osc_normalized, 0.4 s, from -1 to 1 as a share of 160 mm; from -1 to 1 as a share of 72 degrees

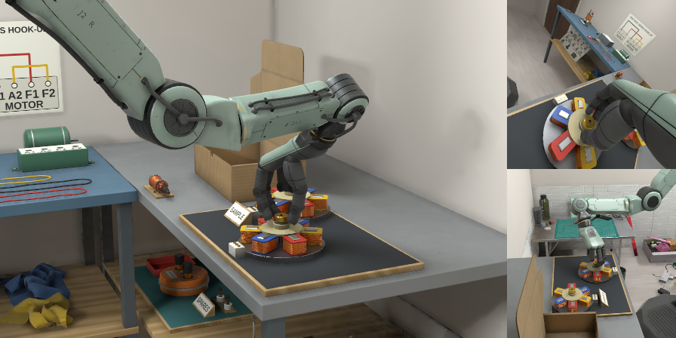R 643 11 83, 1 0 -100, -9 100 0, 33, tips 19 30 149, 31 82 150, 8 82 149, -13 48 80. Camera -393 -1033 550, 66 71 -25, 73 -68 0

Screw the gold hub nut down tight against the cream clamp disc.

[0.000, 0.003, 0.004, 0.004, 0.001, 0.347, 0.66, 0.001, 0.032, 0.000, 0.000, -0.032, 0.002, 0.000, -0.033, 0.000, 0.000, 0.000, 0.000]
